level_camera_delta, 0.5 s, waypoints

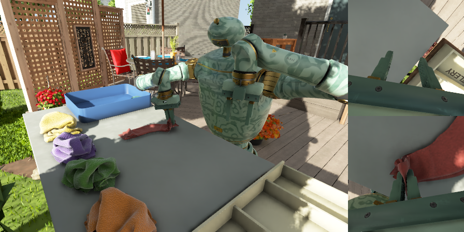R -9 391 850, 20 98 -5, -94 21 28, 6. L 208 260 591, 0 100 0, 86 0 -51, 50. Base. Camera 1232, 0 39 92, 100 -1 0

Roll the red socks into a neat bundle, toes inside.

R472489509490500466499 L500500500 B500500500
